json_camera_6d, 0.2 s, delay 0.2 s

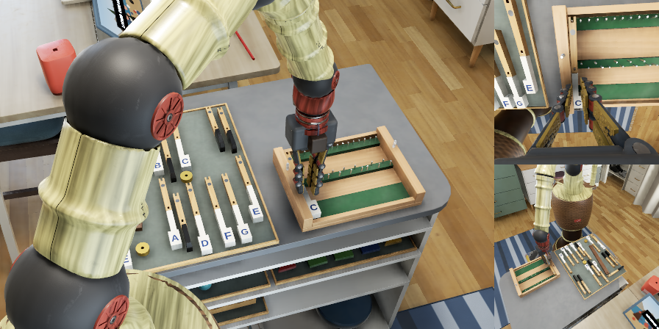R 126 40 1253, 1 73 68, 96 -19 19, 17. Base. Camera 1754, 1 -66 -75
{"arm": {"position": [0.126, 0.040, 1.253], "rotation": [-0.271, -0.656, 0.704, 0.962, -0.194, 0.190], "gripper": 0.017}, "base": [0.000, 0.000, 0.000]}

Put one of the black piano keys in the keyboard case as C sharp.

{"arm": {"position": [0.125, 0.035, 1.246], "rotation": [-0.271, -0.655, 0.706, 0.963, -0.194, 0.189], "gripper": 0.017}, "base": [0.000, 0.000, 0.000]}
